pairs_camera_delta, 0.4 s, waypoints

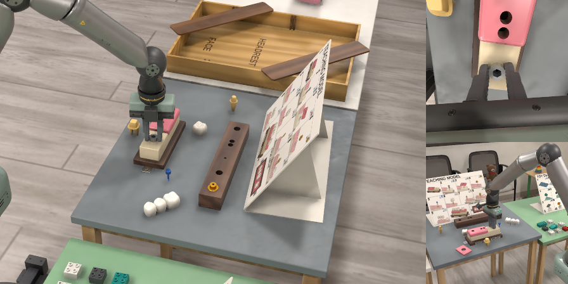R -155 -16 1842, -2 78 62, 100 4 -1, 22. Base. Camera 1979, 3 -79 -62

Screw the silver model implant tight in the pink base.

position x=+1 y=+1 z=+0 rotation rx=-1.4 ry=+37.6 rz=+30.2 grip=-22
